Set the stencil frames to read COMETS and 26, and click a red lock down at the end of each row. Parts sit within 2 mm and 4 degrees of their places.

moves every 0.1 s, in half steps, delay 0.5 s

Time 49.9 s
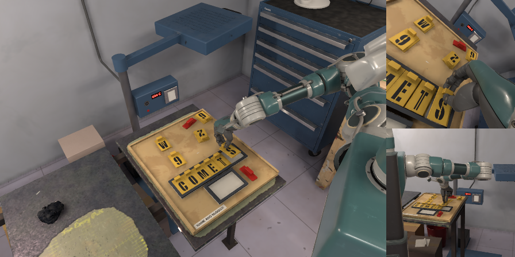C543 R521685421505600493441508581007t515534624i524556626m506557625r490543556l478542551e612611421

R502514502496508506500
R502516502
R500512500500502502500
R498506498
R498502500502500502500
R498502498506500506500
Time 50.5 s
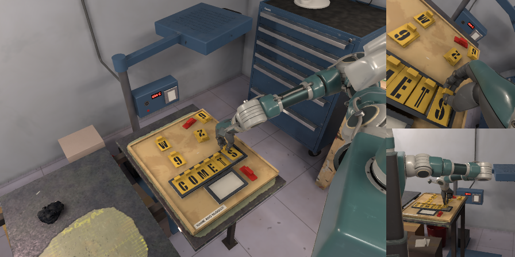C543 R522687422503600492443509582007t515534624i524556626m506557625r490543556l478542551e613611420

R500502494510500507500
R498502490510502507500
R496502490
R496500492502500502500
hold
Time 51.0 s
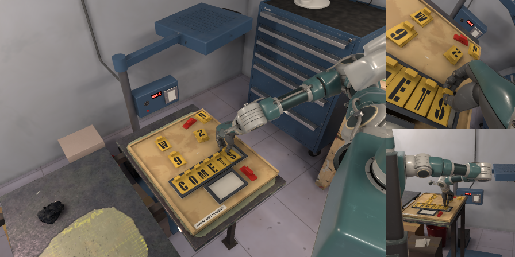C543 R521690422501600491444508583007t515534624i524556626m506557625r490543556l478542551e613612420

hold
hold
R500502496t501509497i499495498m500496498
Rt500499500i500499500m500499500
Ri500501500m500501500
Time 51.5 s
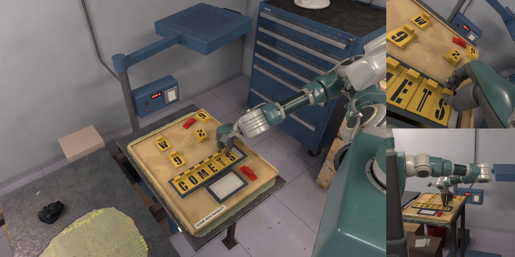C543 R520690421496600498445500583007t515534624i524556626m506556625r490543556l478542551e613614420

Rt500499500i500502500m500502500
R502500498t500499500i500503500m500503500
R502498498t500498500i500504500m500503500
R502484498t501491500i500512500m500510500r500500503l501498502
R500470498502494500500t501490500i500512499m500510500r500499504l500499502
R492460506504464500500t501495500i500508499m500507500r500498507l500499504
R487464511502434500500i500502500l500499503
R487476515502426500500r500500504l501498505
